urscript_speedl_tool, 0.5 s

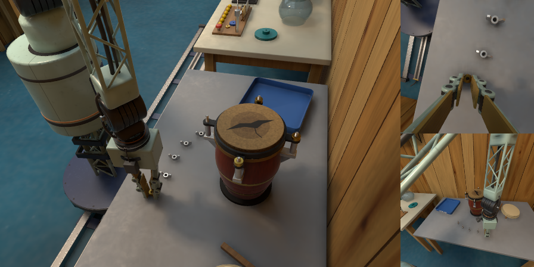R -205 765 503, 0 100 0, 99 0 -15, 19. Base. Camera 1470, -5 72 70, 100 7 0

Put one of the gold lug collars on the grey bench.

speedl(in_tool([0.000, -0.001, -0.001, 0.00, 0.00, -0.02]), a=5)
rq_move(208)
set_base([0.000, 0.000, 0.000])
